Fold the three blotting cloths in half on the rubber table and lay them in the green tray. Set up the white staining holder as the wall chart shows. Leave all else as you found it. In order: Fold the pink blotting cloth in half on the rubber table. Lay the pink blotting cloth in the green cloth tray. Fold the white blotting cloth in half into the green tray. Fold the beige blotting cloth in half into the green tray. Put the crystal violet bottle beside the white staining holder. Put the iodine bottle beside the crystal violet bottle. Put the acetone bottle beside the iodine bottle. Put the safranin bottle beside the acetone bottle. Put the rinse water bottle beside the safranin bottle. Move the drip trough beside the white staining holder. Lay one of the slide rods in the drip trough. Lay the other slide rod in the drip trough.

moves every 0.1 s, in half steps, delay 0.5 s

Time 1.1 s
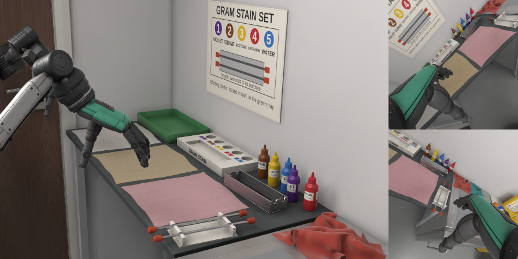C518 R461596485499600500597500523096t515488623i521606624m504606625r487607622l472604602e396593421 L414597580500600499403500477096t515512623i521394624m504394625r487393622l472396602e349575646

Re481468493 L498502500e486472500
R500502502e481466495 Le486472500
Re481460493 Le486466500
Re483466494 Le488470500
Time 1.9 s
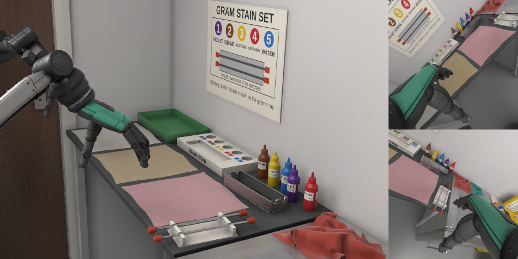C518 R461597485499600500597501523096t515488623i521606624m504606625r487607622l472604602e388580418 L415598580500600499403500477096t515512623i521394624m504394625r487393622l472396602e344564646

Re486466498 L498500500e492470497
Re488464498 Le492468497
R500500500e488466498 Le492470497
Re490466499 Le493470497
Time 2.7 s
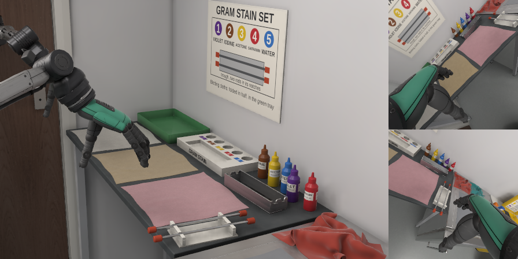C518 R461597485499600500597501523096t515488623i521606624m504606625r487607622l472604602e383567416 L414598580500600499403500477096t515512623i521394624m504394625r487393622l472396602e340552645

Re494476501 Le498478498
R500500502e496482501 Le498484498
Re498486500
R500496500
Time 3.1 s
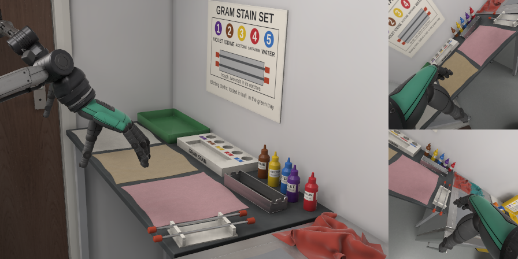C518 R461597485499600500597501523096t515488623i521606624m504606625r487607622l472604602e381560416 L415598580500600499403500477096t515512623i521394624m504394625r487393622l472396602e339546644

Re498492498 L500498500e500492498
hold
hold
hold
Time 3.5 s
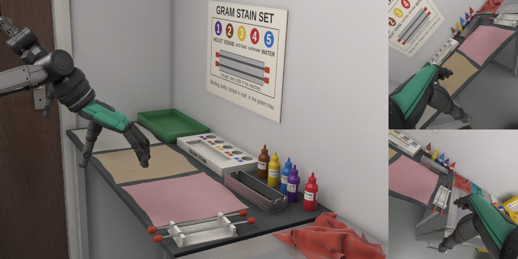C518 R461597485500600500597500523096t515488623i521606624m504606625r487607622l472604602e380554416 L414597580500600499403500477096t515512623i521394624m504394625r487393622l472396602e339540643

hold
hold
B501499501
B506498504
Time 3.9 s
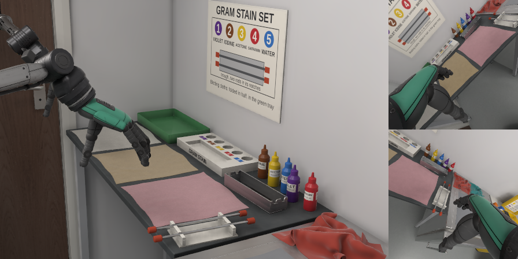C518 R461597485500600500597500523096t515488623i521606624m504606625r487607622l472604602e379553416 L414598580500600499403500476096t515512623i521394624m504394625r487393622l472396602e339539643

B513495508
B519493512
B525491517
B531489520
B535487523
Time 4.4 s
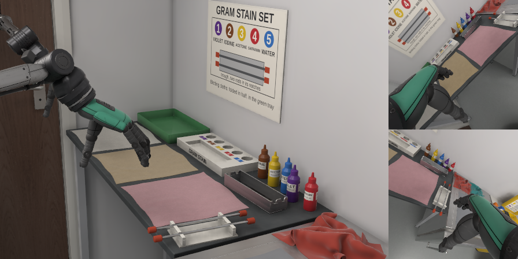C518 R461596485500600500597500523096t515488623i521606624m504606625r487607622l472604602e380553416 L414597580500600499403500476096t515512623i521394624m504394625r487393622l472396602e339540643

B538486525
B541485527
B542485527
R502500502 B541485527
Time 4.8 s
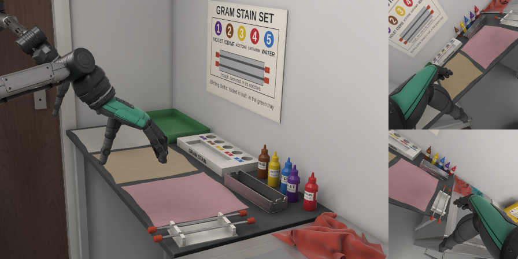C518 R474596491500600500596500528096t515488623i521606624m504606625r487607622l472604602e396553419 L423597584501600499404500472096t515512623i521394624m504394625r487393622l472396602e344540643

B540486526
B538486525
B534488522
B529489519
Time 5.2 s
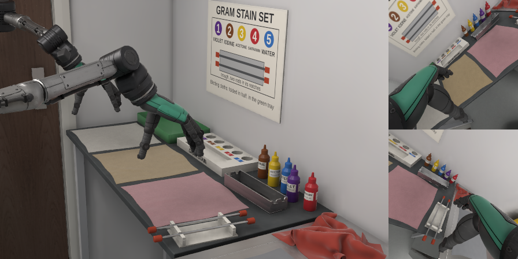C518 R490596500500600500594500534096t515488623i521606624m504606625r487607622l472604602e414553422 L434597589501600499406500465096t515512623i521394624m504394625r487393622l472396602e350540643

B523492515
B517494512
B511496507
hold
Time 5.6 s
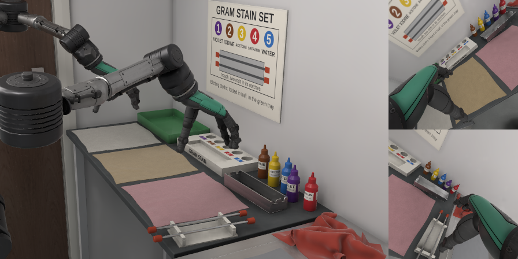C518 R511597513499600500591501541096t515488623i521606624m504606625r487607622l472604602e445553430 L447598597500600499409500458096t515512623i521394624m504394625r487393622l472396602e360539644

hold
hold
hold
hold
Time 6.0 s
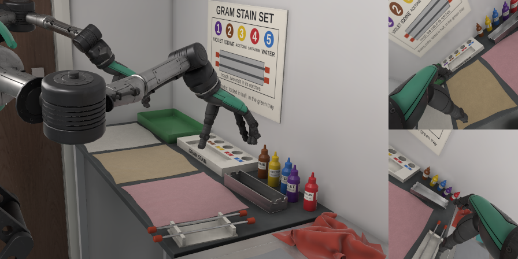C518 R520597519499600500590501544096t515488623i521606624m504606625r487607622l472604602e456553434 L453598601500600499411500455096t515512623i521394624m504394625r487393622l472396602e364539645

hold
hold
hold
hold
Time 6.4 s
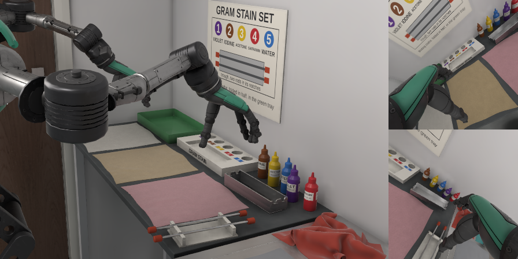C518 R519596519500600500590500544096t515488623i521606624m504606625r487607622l472604602e456553434 L452597601501600499411500455096t515512623i521394624m504394625r487393622l472396602e364539645

L500500498
L503502493502504500500
L508508485504508499500e512514498
L512512474506512501500e523526495
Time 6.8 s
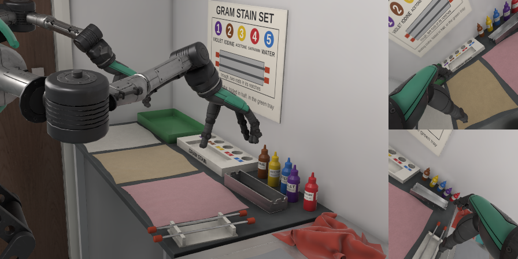C518 R519596519500600500590500544096t515488623i521606624m504606625r487607622l472604602e456553434 L453597601501600499411500455096t515512623i521394624m504394625r487393622l472396602e364539645

L517516463508516501500e533534491
L522518454510520499500e538540486
L524522444510524497500e542554482
L525520434509524495500e543566476
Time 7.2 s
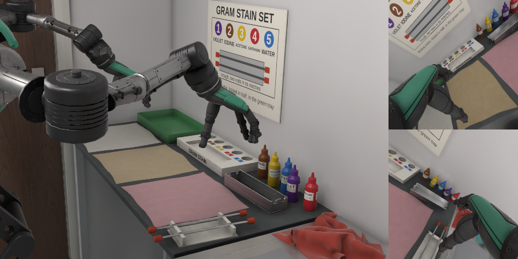C518 R519596519500600500590500544096t515488623i521606624m504606625r487607622l472604602e456553434 L453598600501600500410501456096t515512623i521394624m504394625r487393622l472396602e365540645

L524522426507524495500e542578470
L523520422505522493500e537586462
L521520422503520493500e532596453
L517516425499516492500e522602444
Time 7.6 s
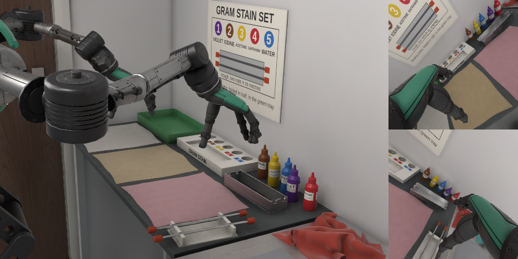C518 R519596519500600500590500544096t515488623i521606624m504606625r487607622l472604602e456553434 L457601593501600506405503468096t515512623i521394624m504394625r487393622l472396602e371546643

L514514431497510492500e511604438
L512516442495504495500e502602431
L507518452493500497500e493598426
L503520465494496501500e483590426
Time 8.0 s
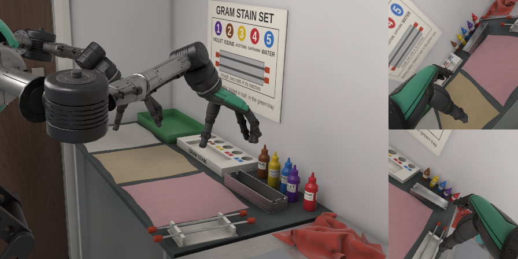C518 R519596519500600500590500544096t515488623i521606624m504606625r487607622l472604602e456553434 L463606575507599511401508486096t515512623i521394624m504394625r487393622l472396602e382566634

L499522478494492503500e477580425
L494524489493490505500e471570427
L492530497493488507500e470560432
L488528502495488509500e471548440
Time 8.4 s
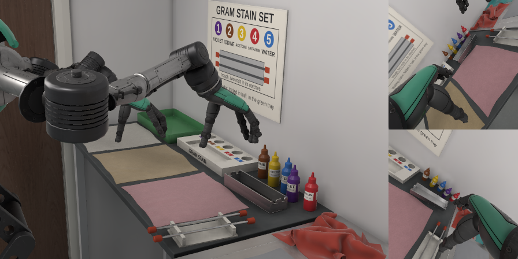C518 R519596519500600500590500544096t515488623i521606624m504606625r487607622l472604602e456553434 L466609563510599507401511490096t515512623i521394624m504394625r487393622l472396602e383587620

L488526504497490508500e474536449
L488522504497492508500e480526460
L490516503499492506500e486516472
L494508503e492508485
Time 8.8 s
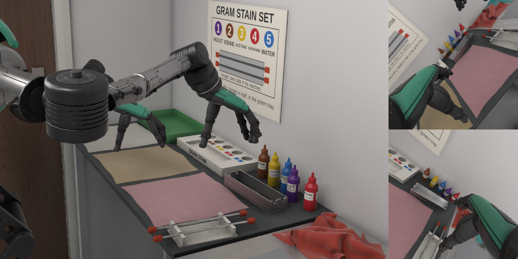C518 R519596519500600500590500544096t515488623i521606624m504606625r487607622l472604602e456553434 L465614560507600503402507484096t515512623i521394624m504394625r487393622l472396602e379599609

L498502500
hold
hold
R492508499500498500500t500501500i500499500m500499500r500499500l500499500 L500502500t500499500i500501500m500501500r500501500l500501500
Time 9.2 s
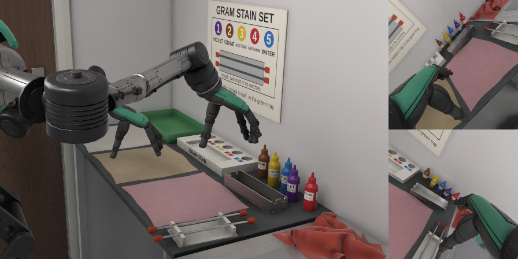C518 R519596519500600500590500544096t515488623i521606624m504606625r487607622l472604602e456553434 L462620561500600500403500476096t515512623i521394624m504394625r487393622l472396602e373608596

R486516500t500504501i500498501r500495500l500496502 L500506500t500496501i500502501r500506500l500504502e500496514
R480522499500496500500t500518504i500490503m500493501r500495500l500497502 L500508500t500482504i500510503m500508501r500505500l500503502e500496514
R478524499500494500500t500506501i500494501m500495500 L500508500t500494501i500506501m500505500
R475526498500494500500i500496500m500496500r500496500 L500510500i500504500m500504500r500503500
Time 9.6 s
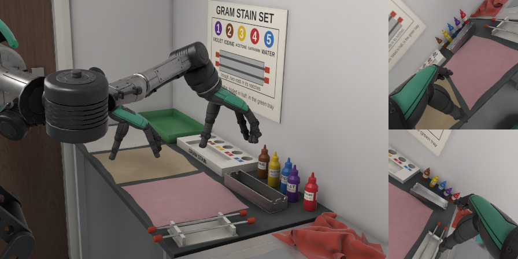C518 R519596519500600500590500544096t515488623i521606624m504606625r487607622l472604602e456553434 L462620561500600500403500475096t515512623i521394624m504394625r487393622l472396602e373609596

R473528498500494500500t500498499i500501499m500496500r500495500l500497501 L500512500t500502499i500499499m500504500r500505500l500503501
R469532498500494500500t500501499i500504498m500496500r500495500l500496502 L500512500t500499499i500496498m500504500r500505500l500504502
R469534498500494500500t500503500i500502498m500496500r500495500l500498501 L498512500t500497500i500498498m500504500r500505500l500502501
R467536499500494500500t500503500i500498498m500496500r500496500l500496502 L498514500t500497500i500502498m500504500r500504500l500504502
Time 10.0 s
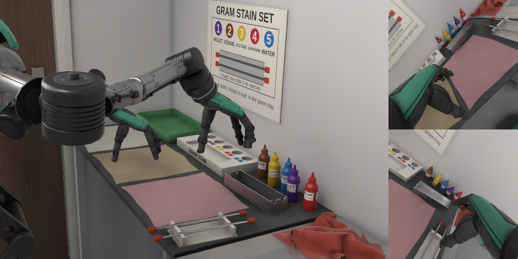C518 R516600519500600500589500547088t515498626i521600626m504602626r488602622l472601604e455554432 L462621561500600501403500475088t515502626i521400626m504398626r488398622l472399604e373608597

R467536499500492500500t500504501i500505499m500499500r500499500l500498501 L500514500t500493501i500497499m500502500r500502500l500503501
R467536497500492500500t500516500i500499501m500495500r500499500l500497501 L500514500t500480500i500503501m500506499r500502500l500503501
R465536497500492500500t500503499i500496499r500495500 L500514500t500498500i500503500m500504500r500505500
R463538497500492500500t500500499i500493499m500496500l500498501 L500514500t500501499i500508499m500505500r500505500l500505502
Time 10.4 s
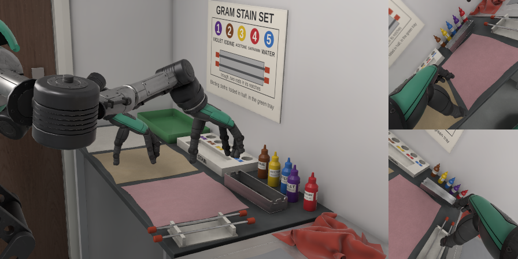C518 R510607518500600500586500551082t515499625i521596627m504597626r488596622l472598606e452555429 L462624561500600501403500475082t515501625i521404627m504404626r488404622l472402606e372609597

R465538499500492500500t500500499i500498498m500495500r500495500l500495502 L500514500t500503499i500505498m500505500r500505500l500507502
R465538499500494502500t500503500i500495499m500495500r500495500l501493502 L500514500i500506499m500505500r500505500
R467538499500494502500t500505500m500495500r500495500l501492501 L500514500t500497500m500505500r500505500l501506501
R467536497500492500500t500504500m500495500r500495500l500495500 L500514500m500501500r500505500
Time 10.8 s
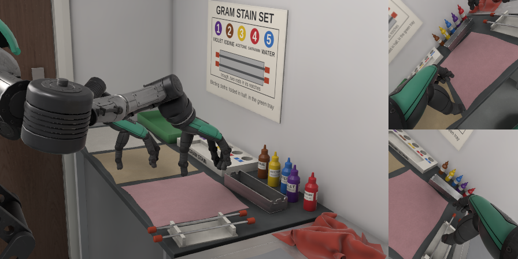C518 R503615518500600500583500556068t515509625i521593628m504592626r488592622l472594607e450555426 L462627561500600500403500475065t515488625i521407627m504409625r488408621l472406607e370609597

R467534497500492500500t500504500i500495500m500495500r500495500l500496500 L498512500t500489500i500506500m500503500r500506500l500505500
R469532498500494500500t500504500i500495500m500495500r500495500l500497500 L498512500t500499500i500503500r500502500l500501500
R472530500500494500500t500504500i500495500m500495500r500495500l500495500 L500512500t500497500i500505500m500505500r500505500l500503500
R476528500502494500500t500504500i500495500m500495500r500496500 L500510500t500497500i500505500m500505500l500504500
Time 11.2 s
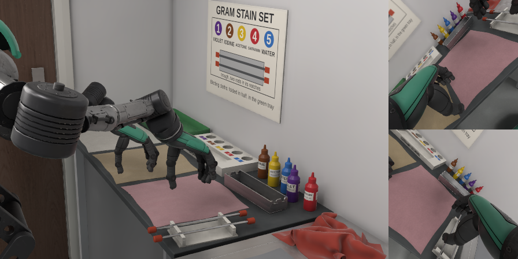C518 R496623518500600500580501560062t515509624i521587625m504586626r488585622l473587609e448556424 L462630561500600501403500475061t515491624i521415625m504415625r488415621l472414609e369609597

R477526497t500504500i500495500m500494500r500495500l500495500 L500508500t500496500m500505500r500505500l500504500
R480522499500496500500t500504500i500495500 L500508500t500496500i500505500m500505500r500504500l500503500
R482518499500496500500t500504500i500495500 L500508500t500499500i500501500m500502500l500503500
R488510500t500506499m500498499l500499500 Lt500491499i500504500m500502500
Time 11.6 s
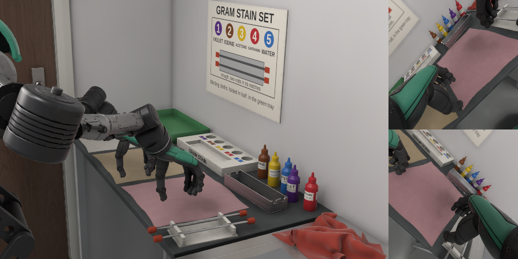C518 R489630517500600500577500564052t515514624i521582625m504580626r488579622l473581609e446558423 L462633561500600500403500475053t515487625i521419625m504418625r488420622l473417610e368610597

Rt500501500m500499500 Lt500499500i500502500m500502500l500501500
R500500500t500503500i500497500m500498500 Lt500495499i500503500l500501500
Rt500499501i501500500m499500500 Lt500502500i501500500
hold
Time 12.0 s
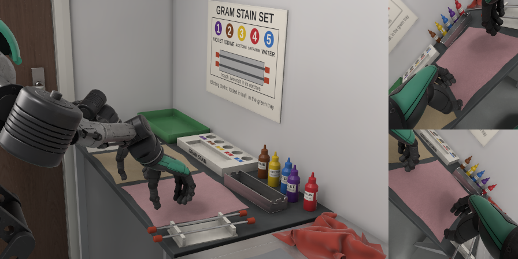C518 R485634517500600500575500566042t515518624i521576625m504574626r488575622l473577609e445558423 L462635561500600500403500475043t515482625i521425625m504424625r488425622l473422609e368610597

Ri500501500m500501500 Li500499500
R500504500t500499500 L500504500
R500514500 L500508500
R500520498 L500514500
R500522498 L500514500
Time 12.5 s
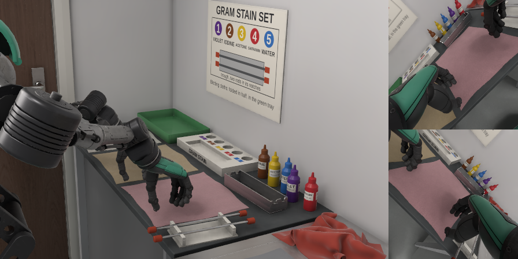C518 R484635517500600500575500566036t515521624i521573625m504573625r488574622l473576609e445558422 L462635561500600500403500475036t515478624i521427625m504426625r488426622l473424609e368610597

R502522498 L498516500
R502522498 L498514500
R500518498 L500512500
R500510498 L500508500
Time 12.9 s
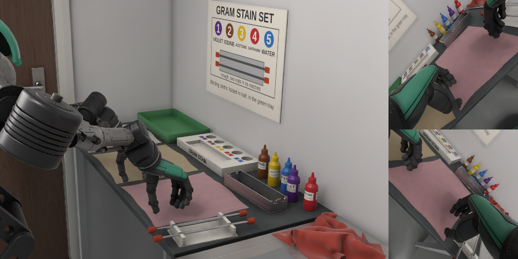C518 R484637517500600500575500566038t515520625i521573625m504573625r488574622l473576609e445559423 L462637561500600500403500475038t515480624i521427625m504426625r488426622l473424609e367610597

R500504498 L500504500
hold
R500500500
hold
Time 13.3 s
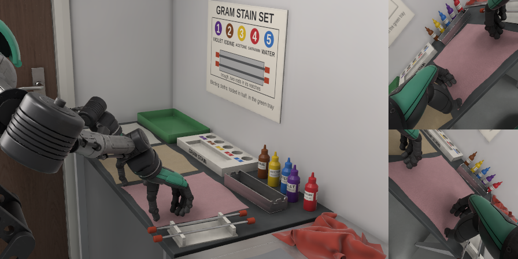C518 R484642516500600500575500566038t515520625i521573625m504573625r488574622l473576609e445561423 L462640561500600501403500475038t515480624i521427625m504426625r488426622l473424609e366611597

hold
R500502500 L500502500
L500504500
R498502500
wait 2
R500502500 L500502500
